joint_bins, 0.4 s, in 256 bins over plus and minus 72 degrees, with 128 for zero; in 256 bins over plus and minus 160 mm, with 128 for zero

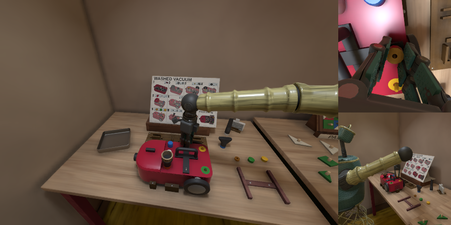R joints 114 20 73 111 -71 -75 9, 609 93 156, 0 0 -100, 97 -25 -1, 24. Torso joints 590. Base. Camera 135 29 625, 81 28 -52, 33 -94 0

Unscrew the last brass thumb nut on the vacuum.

122 129 135 128 123 121 51 32 128 128 128 128
